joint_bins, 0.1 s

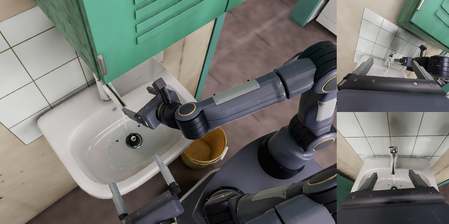R joints -64 40 -2 87 111 -54 90, 461 182 1148, 81 9 -57, 11 -99 0, 90. L joints 66 -37 -12 133 75 86 86, 276 336 1235, 97 -25 -7, -21 -91 37, 110. Torso joints 519. Camera 128 414 1862, 31 -34 -89, -67 -74 5

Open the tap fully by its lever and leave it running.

128 129 128 128 128 128 128 208 128 128 128 128 128 128 128 255 128
